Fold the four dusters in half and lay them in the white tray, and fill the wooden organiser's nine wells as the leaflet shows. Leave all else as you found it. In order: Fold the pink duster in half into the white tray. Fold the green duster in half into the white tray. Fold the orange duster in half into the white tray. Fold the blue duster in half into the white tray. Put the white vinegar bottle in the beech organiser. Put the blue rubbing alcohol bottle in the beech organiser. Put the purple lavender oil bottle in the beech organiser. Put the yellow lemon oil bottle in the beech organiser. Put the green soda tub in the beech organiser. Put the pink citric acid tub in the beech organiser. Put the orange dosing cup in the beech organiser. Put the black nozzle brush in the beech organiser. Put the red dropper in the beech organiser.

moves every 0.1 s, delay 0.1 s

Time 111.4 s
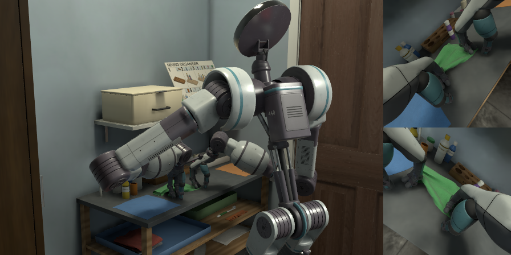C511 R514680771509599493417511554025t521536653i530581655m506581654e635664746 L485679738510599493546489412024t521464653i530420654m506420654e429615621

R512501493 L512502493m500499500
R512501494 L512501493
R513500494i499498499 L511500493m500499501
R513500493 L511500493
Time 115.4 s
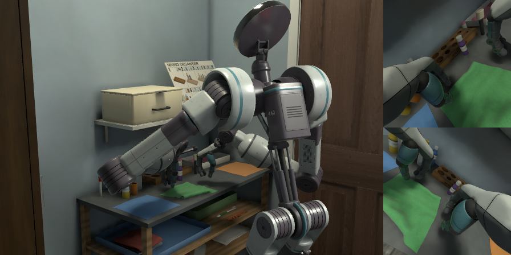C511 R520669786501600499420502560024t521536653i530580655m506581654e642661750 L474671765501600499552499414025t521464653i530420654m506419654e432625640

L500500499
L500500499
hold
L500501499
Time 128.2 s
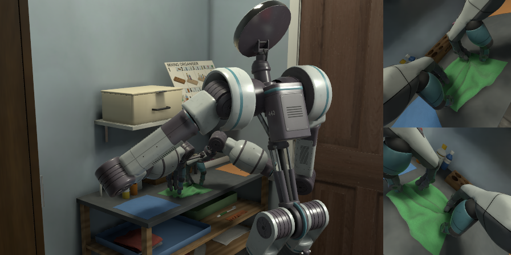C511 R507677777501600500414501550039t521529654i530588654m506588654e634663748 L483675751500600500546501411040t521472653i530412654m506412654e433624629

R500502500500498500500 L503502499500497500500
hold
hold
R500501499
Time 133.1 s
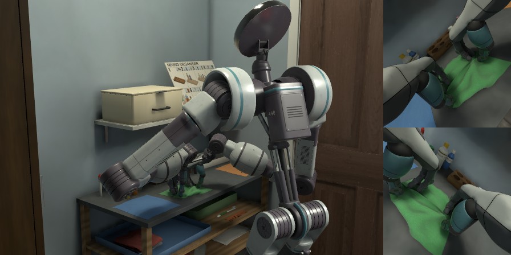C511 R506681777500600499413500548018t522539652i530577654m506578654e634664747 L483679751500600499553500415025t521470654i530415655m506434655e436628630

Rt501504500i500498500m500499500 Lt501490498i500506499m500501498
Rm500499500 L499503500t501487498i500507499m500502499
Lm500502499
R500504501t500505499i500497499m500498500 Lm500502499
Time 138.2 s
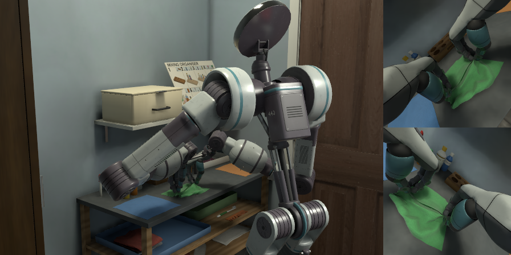C511 R506676778500600500413500549000t521551651i529569653m506568653e633663749 L483674751500600499553500415000t523449651i529432652m506442653e435627630

Li500500502m500494501
R500500500m500499500 Lt499498501i500503501
Rt501506498i500494498 Lt500499500m500494500
L500499500t500505500i500498500m500492500
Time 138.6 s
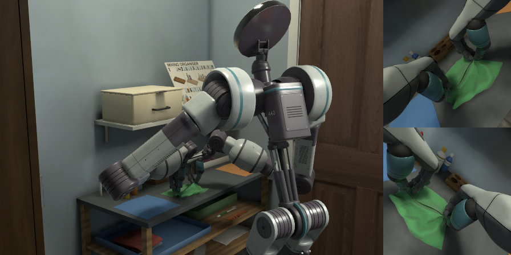C511 R506676778500600500413500549000t521551651i529569654m506567653e633663749 L483674751500600499553500415000t521451653i529431655m506437654e435627631

L500498500t500509500i500494499m500490500
L500497500t500511500i500490499m500489500
L500498500t500511500i500490500m500490500
L500498500t500507500
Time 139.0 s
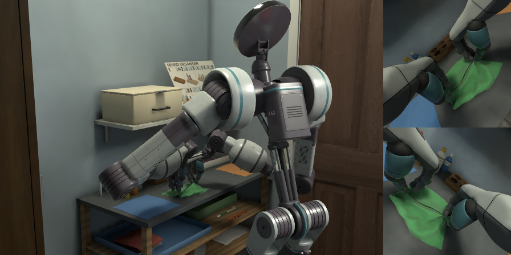C511 R506675778500600500413500549000t521551651i529569654m506567653e633663749 L483673751500600499553500415016t521460653i529424654m506424654e434627631

hold
hold
hold
L501501499
L505503497501500500500
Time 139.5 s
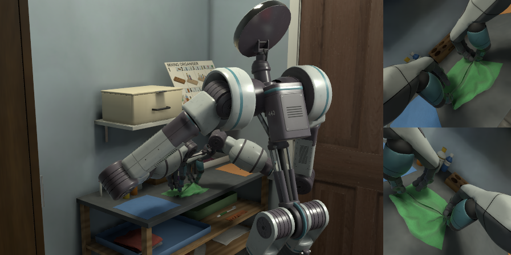C511 R506675778500600500413500549000t521551651i529569654m506567653e633663749 L483673751500600499553500415025t521465653i529419654m506419654e434627631

L508506495
L506509496
L503510498
L501510499
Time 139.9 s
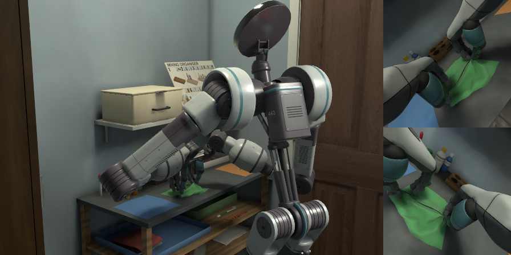C511 R506675778500600500413500549000t521551651i529569654m506567653e633663749 L485675749500600500553500415025t521465653i529419654m506419654e436628629

L500508500
hold
L500502500
hold
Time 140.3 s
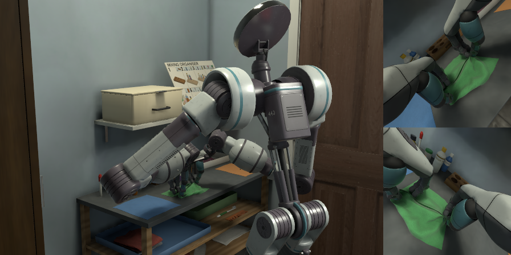C511 R506675778500600500413500549000t521551651i529569654m506567653e633663749 L486678749500600500553500415025t521465653i529419654m506419654e437629629

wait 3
L500501500
L500503500
L500504500
L500504500
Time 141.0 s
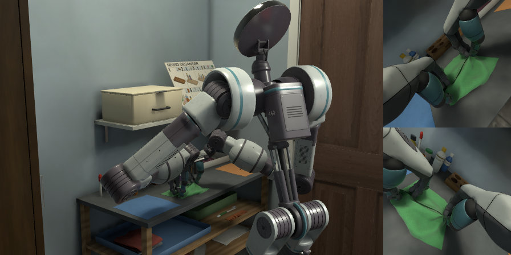C511 R506675778500600500413500549000t521551651i529569654m506567653e633663749 L486679749500600500553500415025t521465653i529419654m506419654e437629629

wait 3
L500503499t501501501
Lt501502501
Li501499500
L500504500
hold
Lt501499500i500501500m500501500
L500503500t501495500i499505500m500504500
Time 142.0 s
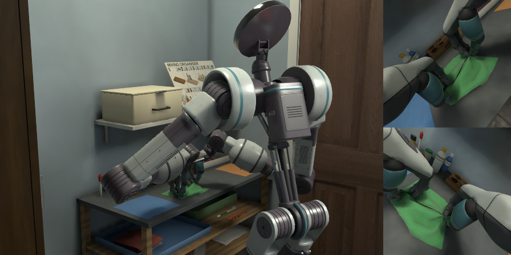C511 R506675778500600500413500549000t521551651i529569654m506567653e633663749 L486679749500600500553500415025t521464653i530418655m506419654e437629629

hold
L499503500t501495500i500505500m500504500
L499502500500499500500t501500500i500505500m500504500
Li500505500m500504500
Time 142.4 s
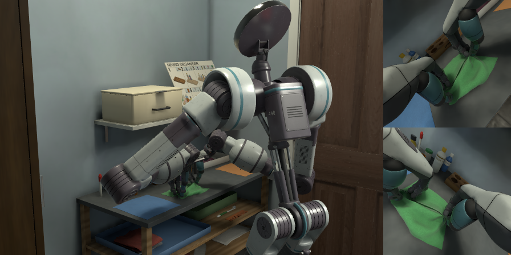C511 R506675778500600500413500549000t521551651i529569654m506567653e633663749 L486679749500600500553500415019t521462654i530423655m506423654e437629629

L499503501i500505500m500504500
Li500506500m500505500
Li500506500m500505500
Li500507500m500505500
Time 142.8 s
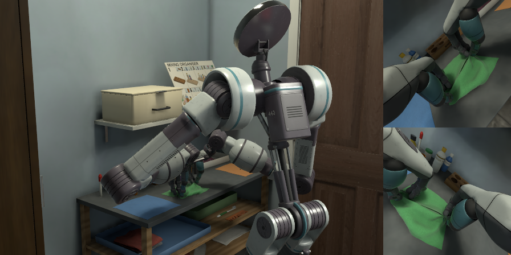C511 R506675778500600500413500549000t521551651i529569654m506567653e633663749 L486679749500600499553499415014t521463654i530429655m506428654e437630629

Li500507499m500505500
Li500508498m500505500
Lm500505500
Lt501497500i500503500m500502500
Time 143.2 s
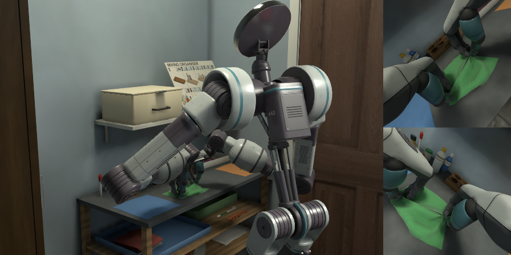C511 R506675778500600500413500549000t521551651i529569654m506567653e633663749 L486679749500600500553500416008t521464654i530436655m506435655e437630629

Lt501493499i500502500
Lt501489498i500505499m500501499
Lt501487498i500506498m500503499
Lt501489498
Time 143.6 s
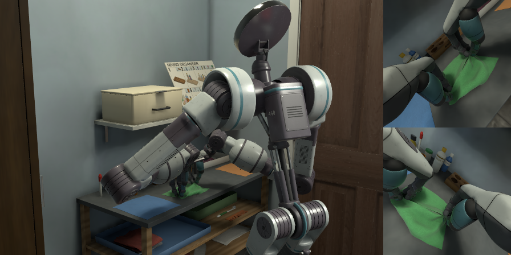C511 R506675778500600500413500549000t521551651i529569654m506567653e633663749 L486679749500600499553499415002t521460653i530439654m506437654e437630629

Li499505498m500503499
Lt501490497m500503499
hold
hold
hold
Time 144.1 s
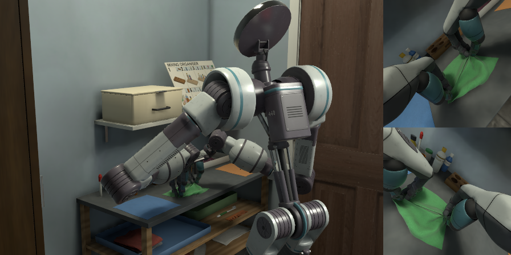C511 R506675778500600500413500549000t521551651i529569654m506567653e633663749 L486679749500600500553500415000t521458653i530440654m506439654e437630629

hold
hold
L499503500
hold
hold
L499502500t502486496i500508497m500503498
Lm500504498
Lt502485496i499509497
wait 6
L499500500
L499499500
L498497501
